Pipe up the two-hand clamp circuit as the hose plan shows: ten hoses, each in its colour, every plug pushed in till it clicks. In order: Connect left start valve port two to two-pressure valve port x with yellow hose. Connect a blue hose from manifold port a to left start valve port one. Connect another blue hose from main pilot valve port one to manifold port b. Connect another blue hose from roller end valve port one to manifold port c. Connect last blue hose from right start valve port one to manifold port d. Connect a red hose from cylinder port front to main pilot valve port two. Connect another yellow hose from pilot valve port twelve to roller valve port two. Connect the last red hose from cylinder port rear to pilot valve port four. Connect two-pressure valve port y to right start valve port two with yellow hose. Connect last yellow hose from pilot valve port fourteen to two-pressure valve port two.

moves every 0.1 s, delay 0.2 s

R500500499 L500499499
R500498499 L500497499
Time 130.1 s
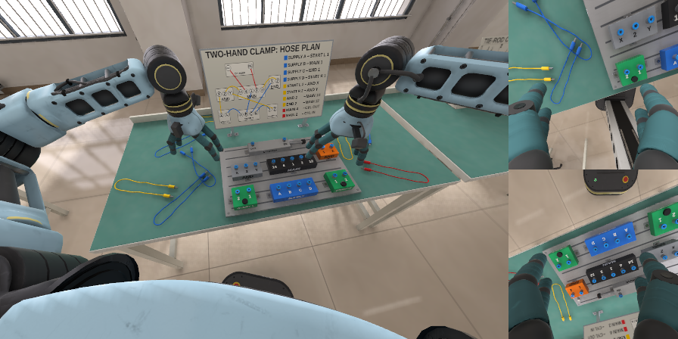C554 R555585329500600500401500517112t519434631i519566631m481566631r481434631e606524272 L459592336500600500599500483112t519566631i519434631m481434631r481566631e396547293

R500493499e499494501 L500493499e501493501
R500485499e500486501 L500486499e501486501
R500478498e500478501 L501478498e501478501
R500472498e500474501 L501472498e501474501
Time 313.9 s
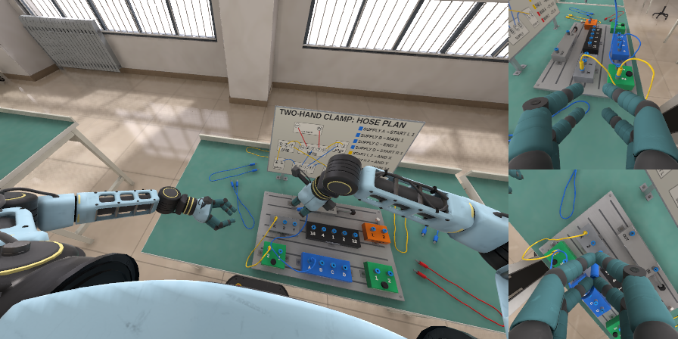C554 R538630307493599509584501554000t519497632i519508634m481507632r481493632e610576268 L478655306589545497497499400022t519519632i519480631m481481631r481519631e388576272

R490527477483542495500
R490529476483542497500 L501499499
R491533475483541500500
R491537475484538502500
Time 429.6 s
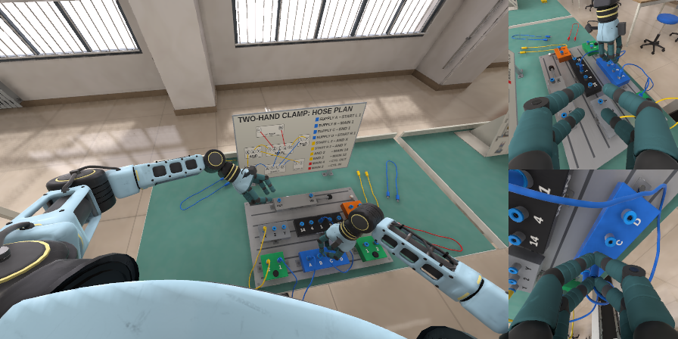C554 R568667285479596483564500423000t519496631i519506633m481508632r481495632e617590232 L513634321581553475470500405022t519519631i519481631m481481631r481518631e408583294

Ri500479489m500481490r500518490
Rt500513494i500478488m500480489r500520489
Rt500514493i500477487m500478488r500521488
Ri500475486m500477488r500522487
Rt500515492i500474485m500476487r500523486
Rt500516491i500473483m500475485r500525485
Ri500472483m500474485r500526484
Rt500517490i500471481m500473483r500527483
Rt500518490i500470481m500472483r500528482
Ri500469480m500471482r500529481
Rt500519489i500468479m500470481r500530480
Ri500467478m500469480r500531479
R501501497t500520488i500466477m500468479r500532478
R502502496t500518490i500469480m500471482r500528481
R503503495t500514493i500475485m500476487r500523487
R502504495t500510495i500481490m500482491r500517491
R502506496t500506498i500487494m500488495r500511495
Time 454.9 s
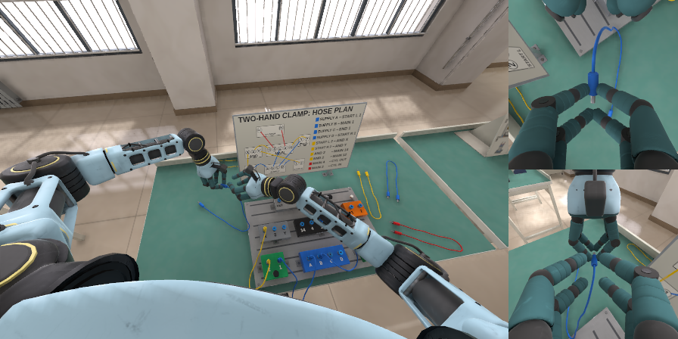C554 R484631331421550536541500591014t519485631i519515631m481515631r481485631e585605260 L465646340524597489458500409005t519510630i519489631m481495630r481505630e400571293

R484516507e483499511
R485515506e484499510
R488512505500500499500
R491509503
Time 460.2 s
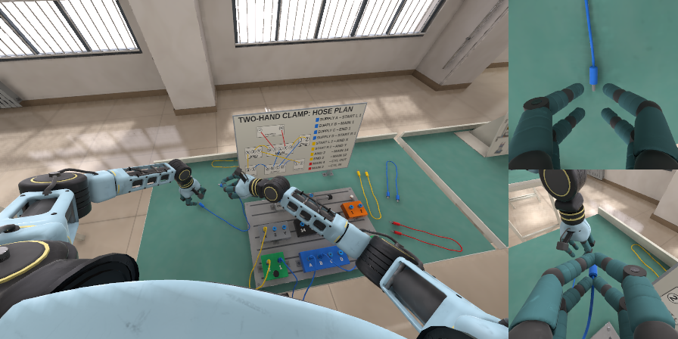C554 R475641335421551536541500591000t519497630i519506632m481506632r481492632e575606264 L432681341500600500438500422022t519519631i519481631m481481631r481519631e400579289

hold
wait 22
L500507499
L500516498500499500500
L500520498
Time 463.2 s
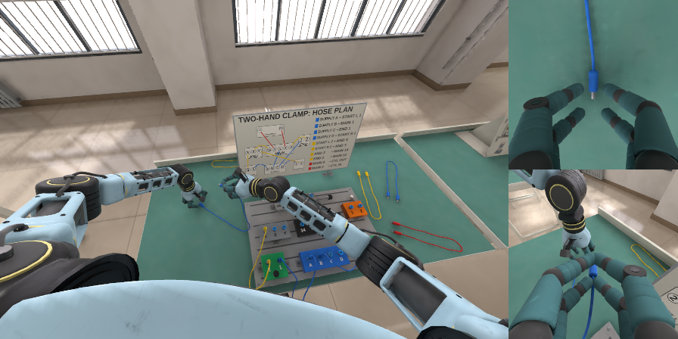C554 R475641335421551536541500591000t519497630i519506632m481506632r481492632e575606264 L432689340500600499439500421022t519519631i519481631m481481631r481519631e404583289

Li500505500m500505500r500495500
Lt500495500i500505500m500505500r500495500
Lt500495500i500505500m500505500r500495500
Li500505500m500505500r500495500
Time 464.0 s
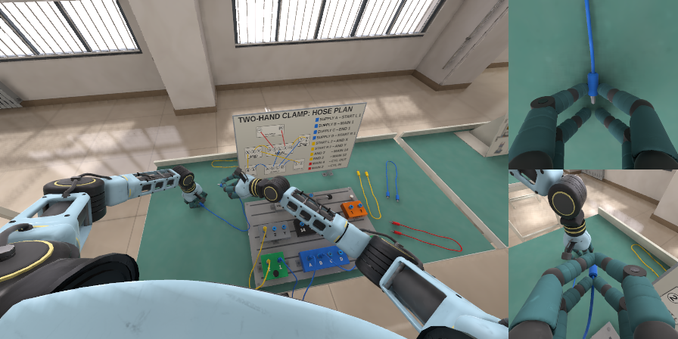C554 R475641335421551536541500591000t519497630i519506632m481506632r481492632e575606265 L432690341501600500439501421010t519513631i519487631m481491631r481509631e405584290

L499502498500500501500t500492497i500512495m500509496r500492496
Lt500485493i500522489m500519489r500482489
L500501498t500481490i500529483m500526483r500475483
L500493498i500528484
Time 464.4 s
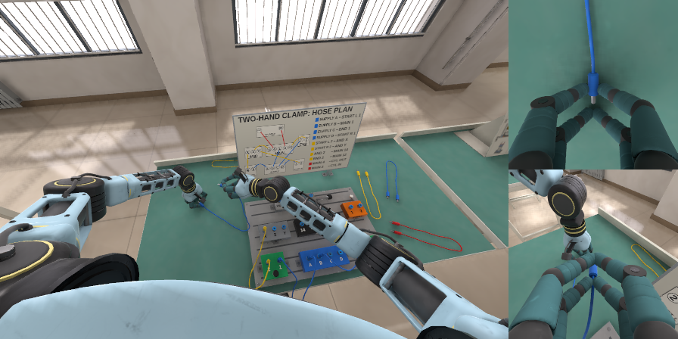C554 R475641335421551536541500591000t519497630i519506632m481506632r481492632e575606264 L432690341500600500439501421006t519511630i519488630m481494630r481505630e405584290

L500482498t500483492r500477485
L502467498500499500500
R502497498500499500500 L504456498499498499500
R503491498499497498500 L506442498498497498500
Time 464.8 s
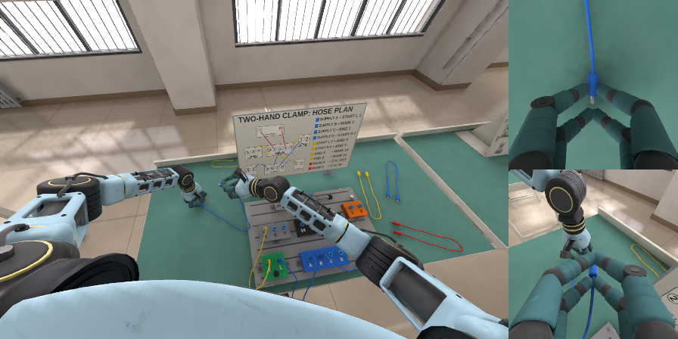C554 R475641335421551536541500591000t519497630i519506632m481506632r481492632e575606264 L432685340500600500439500421005t519510630i519489630m481495630r481505630e402581288

R505483499498494495500 L508431499498497497500e478468495
R508469500496489490500 L509423499498497497500
R512458500495483484500t500531476i500454456m500455456r500546457 L510420499497496497500
R524451499495475478500t500528480i500457463m500458463r500543464 L513419499496495497500
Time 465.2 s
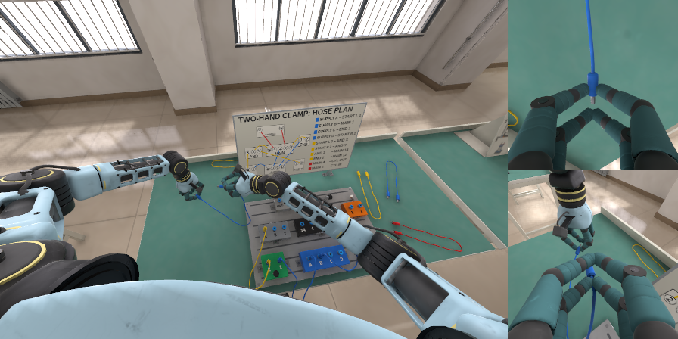C554 R477635335422556529535500594000t519497630i519506632m481505632r481492632e577602268 L434662341503600499442501419005t519510630i519489630m481495630r481505630e394570286

R536450497496468474500t500525484i500461469m500461469r500539470 L517420499496495496500
R551457495498462473500t500522487i500465475m500465475r500535476 L527424498495493495500
R561466493500458474500t500518490i500470481m500470481r500530481 L539430498495490493500
R569477492503457475500t500515493i500475486m500476486r500525486 L553441497494487492500e513493519
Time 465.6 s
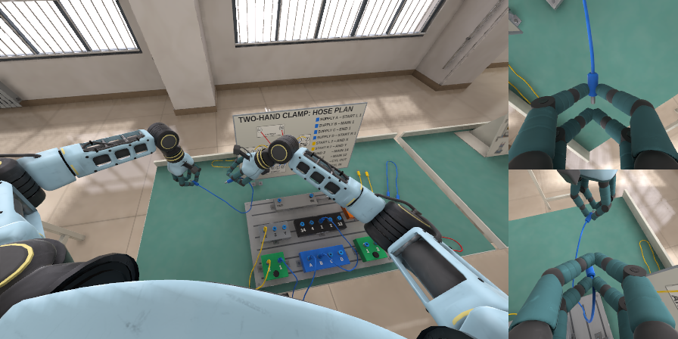C554 R488619334437578502500498600000t519497631i519506632m481505632r481492632e579586282 L441634340508600496447501415005t519510630i519489630m481495630r481505630e390562284

R573484491506457476500t500511495i500481490m500481490r500519490 L564452497494485490500e519495525
R577489490509457477500t500507497i500487494m500487494r500513494 L573465497494484489500
R579491489511456479500 L578476496495483488500
R580494489513457481500t500509496i500485493m500486493r500515493e537477490 L580484496495483486500
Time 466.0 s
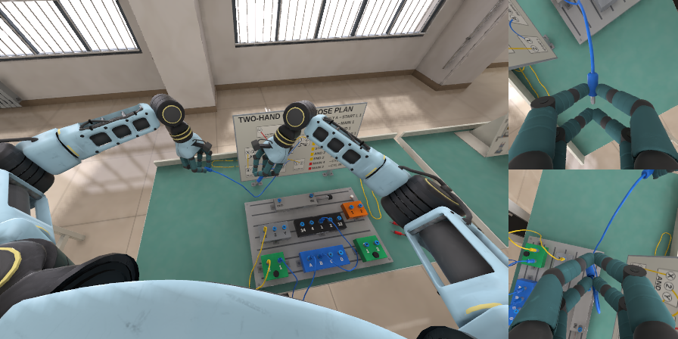C554 R518612331471594483444498583000t519496631i519506633m481506633r481491633e585574286 L465614340522597492466500406005t519510630i519489630m481495630r481505630e395560291

R581497489514458484500i500484492m500484492r500517492 L581490495496483484500
R582500490515459488500t500510495i500482491m500482491r500518491 L582494495497483482500
R582503490514460491500t500511495i500481491m500481491r500519491 L582498494498483481500
R582506491513461493500t500512494i500480490m500480490r500520490 L582502494498483479500
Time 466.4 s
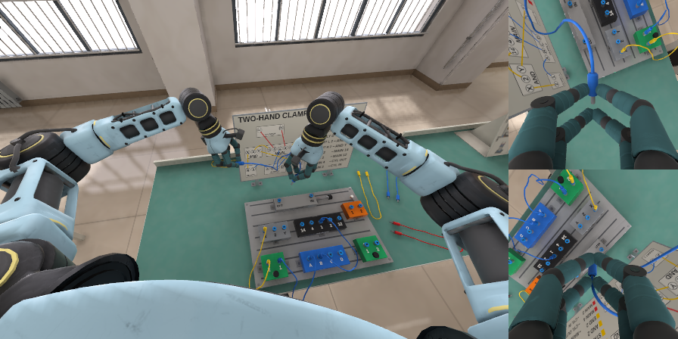C554 R543612329493599491413498549000t519496631i519506633m481506633r481491633e601568280 L490611340538592494484500401005t519510630i519488630m481495630r481505630e406564300

R582509492513462495500t500513494i500479489m500479489r500522489 L581506494499483478500
R581511493512462497500t500514493i500478488m500478488r500523488 L580510494500483477500t500485493e532525507
R581512494512463499500i500477487m500477487r500524488 L578512494502483476500e533526504
R579516495511464500500t500515492i500475486m500475486r500525486 L570513493503484478500
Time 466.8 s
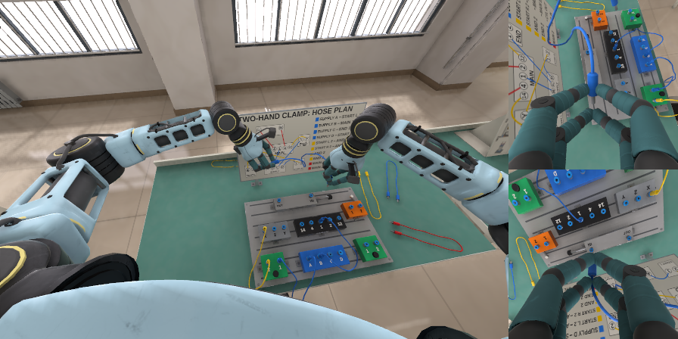C554 R576615327498600509400499496000t519496631i519506633m481506633r481491633e618565262 L523614339563578504507500400005t519510630i519488630m481495630r481505630e417572305

R577521496511465501500t500516492i500474485m500474485r500526486 L560513494503486480500
R567528497510469502500t500516491i500473484m500473484r500527484 L544515494503490485500
R556534498509474503500t500517491i500472483m500472483r500529484 L528516496503493490500
R541540499507480502500t500518490i500471482m500471482r500530483 L513512497502496494500
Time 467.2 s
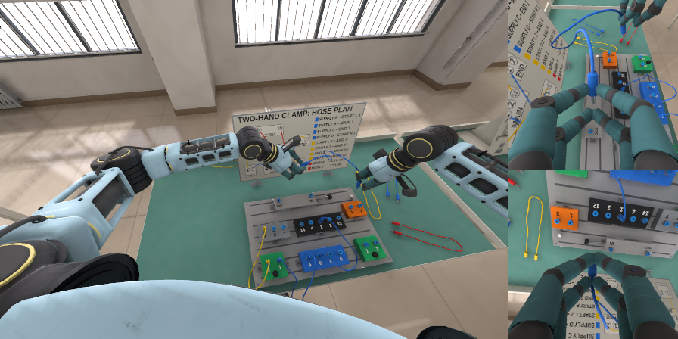C554 R599623327491598518408499460000t519496631i519506633m481506633r481491633e626562244 L542618339575564516521500402005t519510630i519488630m481495630r481505630e428582305

R528545499506485502500t500518489i500470480m500470480r500531481
R517549499504490501500t500519488i500469479m500469479r500532480
R510551499503493501500t500520488i500468478m500469478e494516509
R505553499502495501500t500520488i500467477m500468478r500532479e492518512
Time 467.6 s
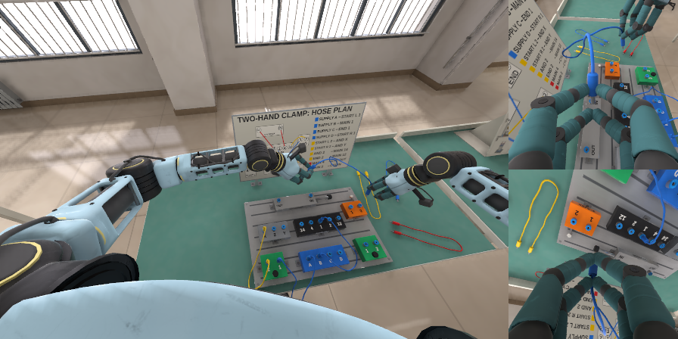C554 R613641327483596522420499440000t519497631i519506633m481505632r481493632e626565241 L546621338577560520525500403005t519510630i519488630m481495630r481505630e430585303

R504551499502496500500t500521488i500466476m500467477r500532478e491519513
R502544499502497500500t500521487i500465475m500466476r500533477
R500533499502498500500t500522486i500464474m500465474r500534476
R498519499t500523486i500463473r500535475 L499499499
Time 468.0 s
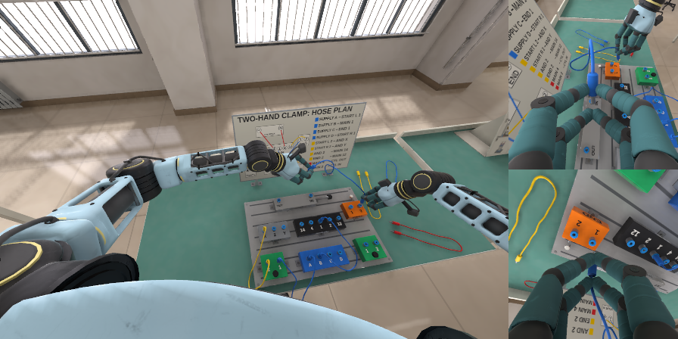C554 R615657327481595523423500436000t519497631i519506633m481505632r481493632e624572245 L546621338577560520525500403005t519510630i519488630m481495630r481505630e430585303

Rt500523485i500462472m500464472r500536474
Rt500524484i500462470m500463471r500537472
Rt500525484i500461469m500462470r500537471
Rt500525483i500460468m500461469r500538470
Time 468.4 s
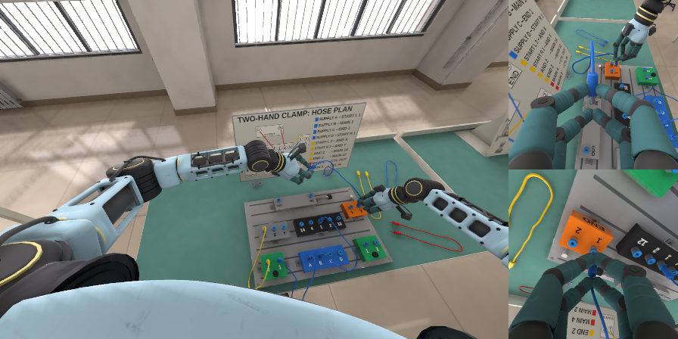C554 R615662327480595524423500436000t519497631i519506633m481505632r481493632e623574246 L546621338578560520525500403005t519510630i519488630m481495630r481505630e430585303

Rt500526483i500459467m500461468r500539469
Rt500526482i500459465m500460466r500540468
R498499500t500527481i500458464m500459465r500540467 L498499499
R497499500i500457463m500459464r500541466 L497499500
Rt500528480i500457462m500458462r500542464
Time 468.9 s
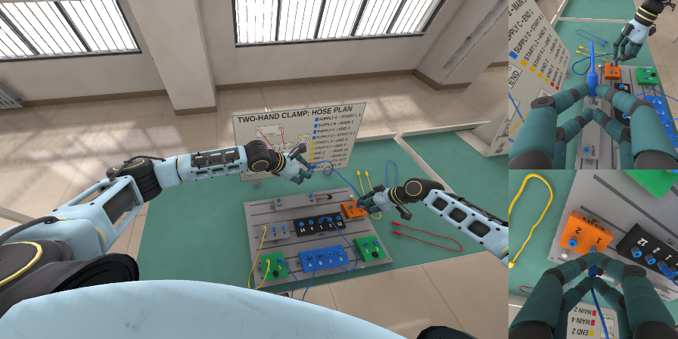C554 R615662328480595524423500436000t519497630i519506633m481504632r481494632e622574246 L546621338578560520525500403005t519510630i519488630m481495630r481505630e430585303

Rt500529479i500456460m500457461r500542463 Li500529483
R498499499i500455459m500457460r500543462
Rt500530478i500455458m500456459r500543461
Rt500530477i500454456m500456457r500544459
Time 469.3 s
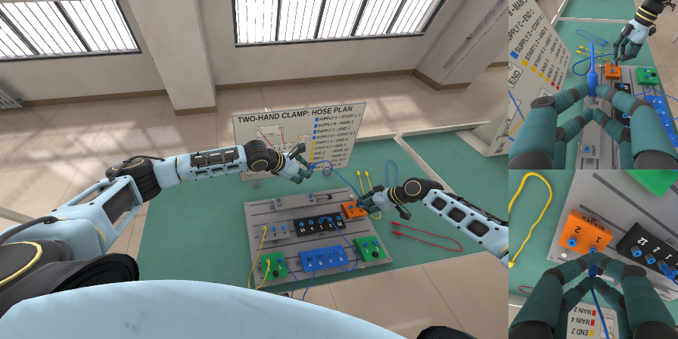C554 R614662328480595524423500436000t519497630i519506633m481504632r481494632e622574246 L546621339578560520525500403005t519510630i519489630m481495630r481505630e430585303

Rt500531476i500454455m500455456r500544458
Ri500453454m500455455r500545457
Rt500531476i500453453m500455454r500545456
hold
hold
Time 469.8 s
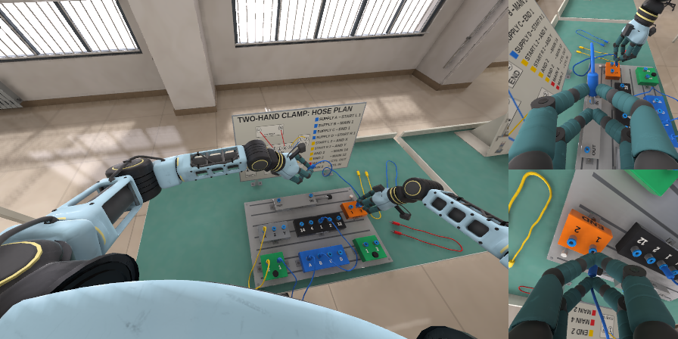C554 R614662328480595524423500436000t519498630i519506633m481504632r481494632e622574246 L546621339578560520525500403005t519510630i519489630m481495630r481505630e430585303

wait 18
R499501500503500503500
R500503500507500506500
R501506500512500510500
R501507500515500512500
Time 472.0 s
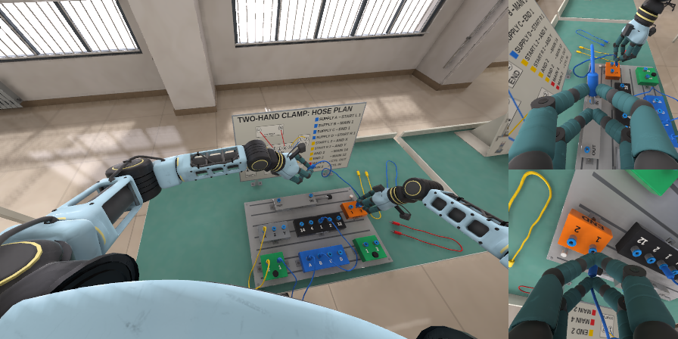C554 R614662328477594527423500436000t519498630i519506633m481504632r481494632e623575245 L546621339578560520525500403005t519510630i519489630m481495630r481505630e430585303

R502507500514500511500m500455454 Lt500486494i500529482
R501505501512500509500
R500503501508500505500
hold
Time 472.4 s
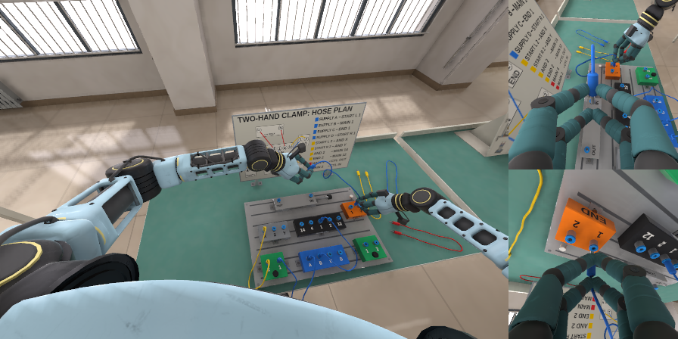C554 R615665329466585540424499436000t519498630i519506633m481504632r481494631e622578242 L546621339578560520525500403005t519510630i519489630m481495630r481505630e430585303

hold
hold
hold
hold
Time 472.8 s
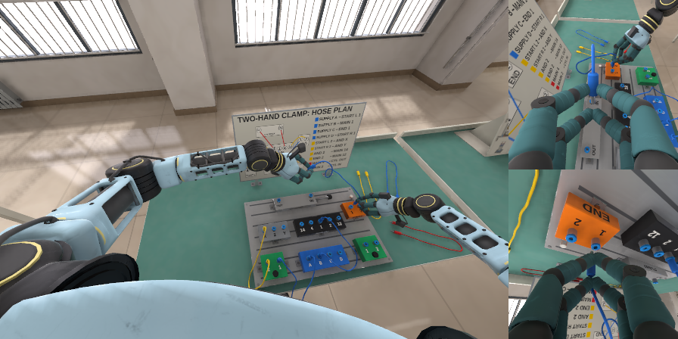C554 R615665329463582544424500436000t519498630i519506633m481504632r481494631e621579241 L546621339578560520525500403005t519511630i519489630m481495630r481505630e430585303

hold
hold
hold
hold
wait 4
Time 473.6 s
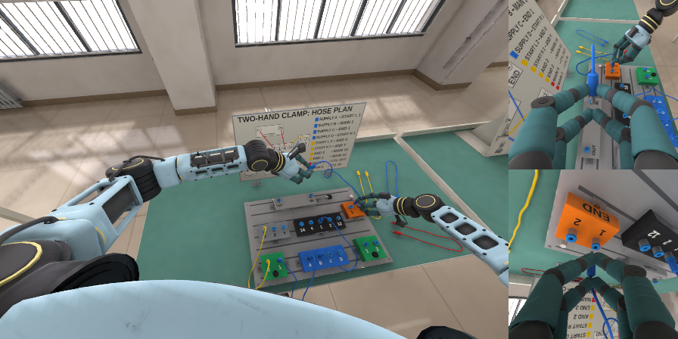C554 R615665329463582544423500436000t519498630i519506633m481504632r481494631e621579241 L546621339578560520525500403005t519511630i519489630m481495630r481505630e430585303

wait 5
R497501497
R495504496
R495506496
R496506497
R498505498
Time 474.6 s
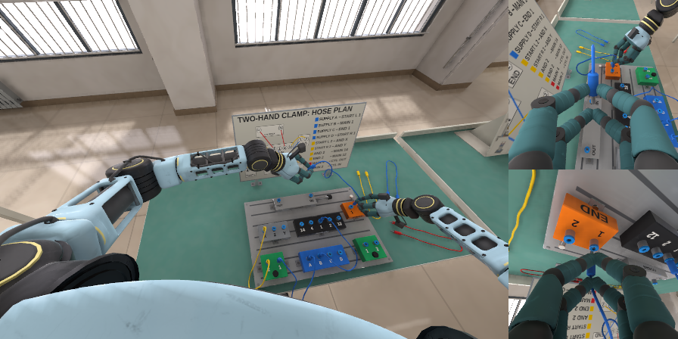C554 R614667328463582544423500436000t519498630i519506633m481504632r481494631e621580241 L546621339578560520525500403005t519511630i519489630m481495630r481505630e430585303

R499504499
R499502499
hold
R499500499500500500500
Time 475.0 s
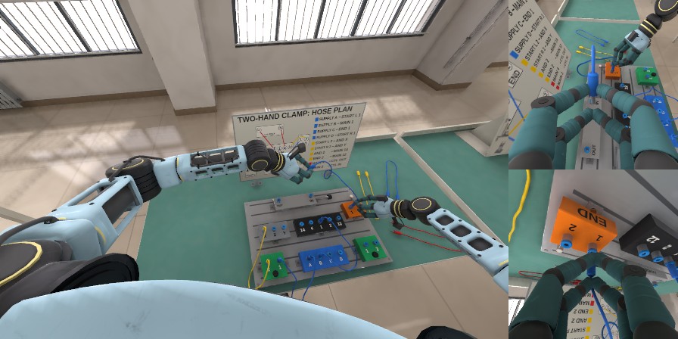C554 R614668328463582544423500436000t519498630i519506633m481504632r481494631e621581241 L546621339578560520525500403005t519511630i519489630m481495630r481505630e430585303

R499500499
hold
hold
hold
hold
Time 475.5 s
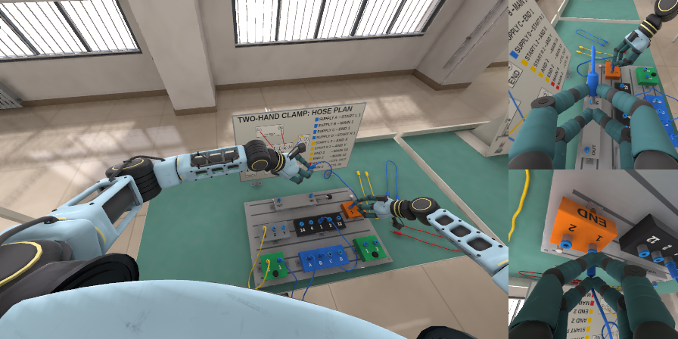C554 R614668328463581544423500436000t519498630i519506633m481504632r481494631e621581241 L546621339578560520525500403005t519511630i519489630m481495630r481505630e430585303

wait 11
R499501498
R500503497
R500505497
R500507498
R499508499 L499500499
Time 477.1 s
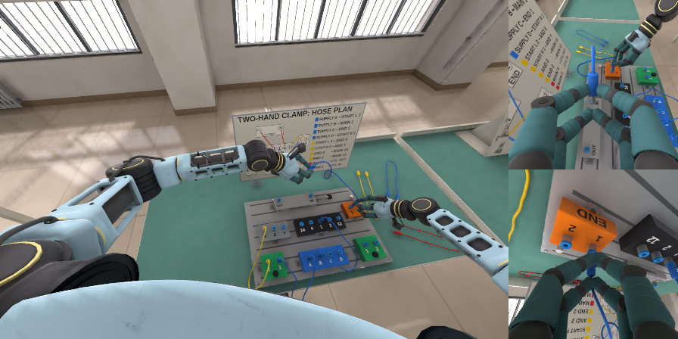C554 R614669328463581545423500436000t519498630i519506633m481504632r481494631e621582241 L546621339578560520525500403005t519511630i519489630m481495630r481505630e430585304

R498508499
R498510498
R499512498
R499513498
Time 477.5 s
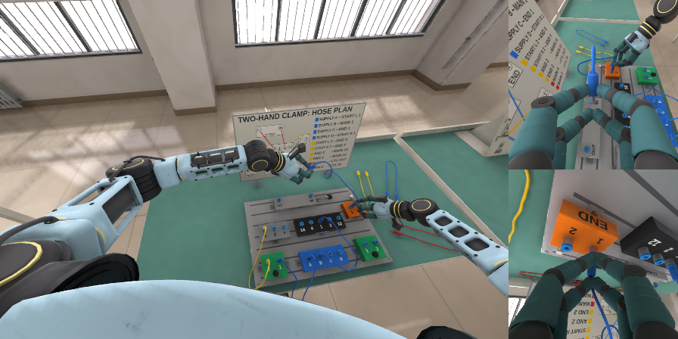C554 R615670329463581545423501436000t519498630i519506633m481504632r481494631e620583242 L546621339578560520525500403005t519511630i519489630m481495630r481505630e431585304

R499514497r500544457
hold
hold
hold
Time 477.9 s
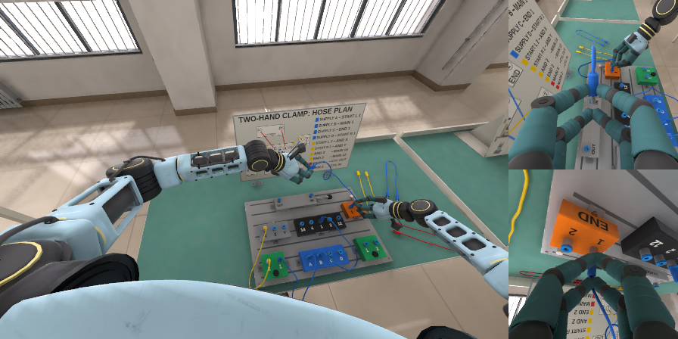C554 R615671329462581546423501436000t519498630i519506633m481504632r481495631e620584243 L546621339578560520525500403005t519511630i519489630m481495630r481505630e431585304

hold
hold
R500510498
R501510498
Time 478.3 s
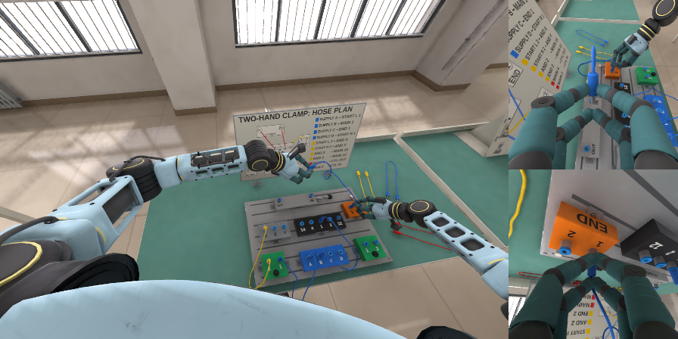C554 R615671329462580546423501436000t519498630i519506633m481504632r481495631e620584243 L546621339578560520525500403005t519511630i519489630m481495630r481505630e432585304

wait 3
R501510500
R502510500
R501510499
R500510497
R501510496
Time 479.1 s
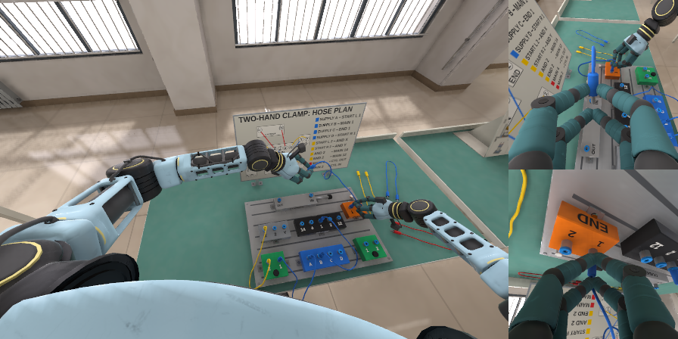C554 R615671330462580546424501436000t519498630i519506633m481504632r481495631e620585244 L546621339578560520525500403005t519511630i519489630m481495630r481505630e432585305

R503510496
R502510497
R501510498
hold
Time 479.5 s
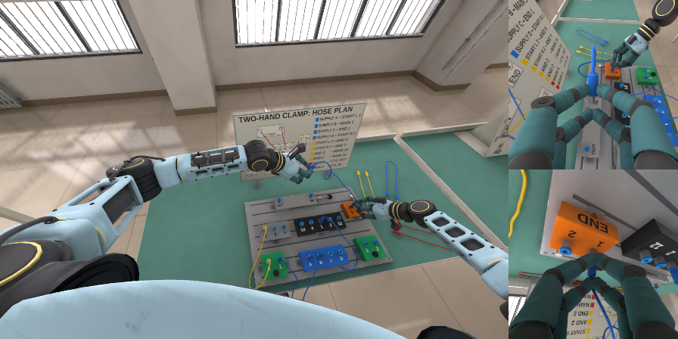C554 R615671329462580546423501436000t519498630i519506633m481504632r481495631e620584243 L546621339578560520525500403005t519511630i519489630m481495630r481505630e432585304

hold
hold
hold
hold
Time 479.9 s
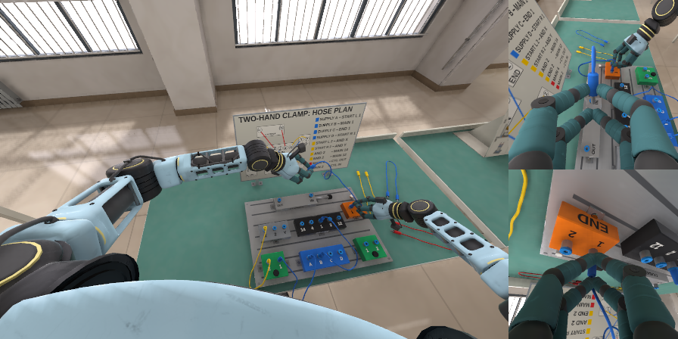C554 R615671329462580546423501436000t519498630i519506633m481504632r481495631e620584243 L546621339578560520525500403005t519511630i519489630m481495630r481505630e432585304

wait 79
Lt500486494i500530481
hold
hold
hold
